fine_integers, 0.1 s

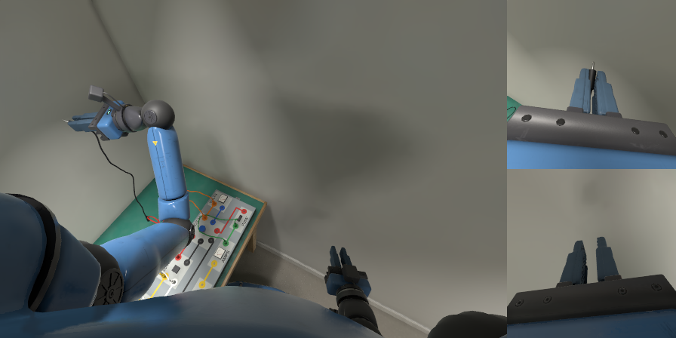R 284 -216 245, 87 0 -49, 0 100 0, 18. L 426 524 522, -13 98 -14, 99 13 0, 10. Base. Camera 102 11 890, 57 9 -82, 16 -99 0
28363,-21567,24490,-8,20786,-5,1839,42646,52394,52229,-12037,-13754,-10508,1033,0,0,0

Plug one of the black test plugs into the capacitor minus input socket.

28351,-21548,24494,-8,20785,-5,1839,42845,52323,52866,-12041,-13662,-10585,0,18,-3,0
